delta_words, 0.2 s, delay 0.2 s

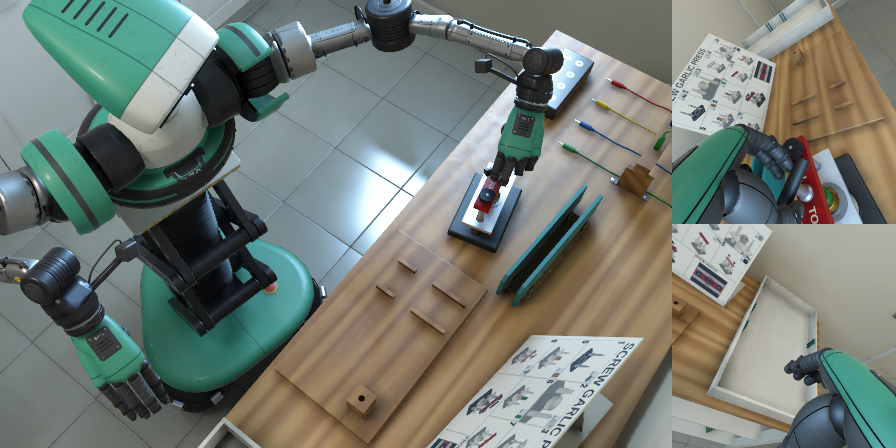R -318 1055 356, 0 100 0, 65 0 -76, 96, tips 15 -12 123, 21 106 124, 4 106 125, -13 107 122, -28 104 102. L 306 1156 800, 0 100 -1, 32 1 95, 30, tips 16 -24 124, 24 -69 126, 6 -70 125, -10 -40 66, -21 -39 60. Base. Camera 2223, -1 86 50, 100 2 0

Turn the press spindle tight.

R right 0 L left 2 up 1 away 2 ccw 19 close 13t500494500i500509500m500508500r500500500l500500500 B500500500
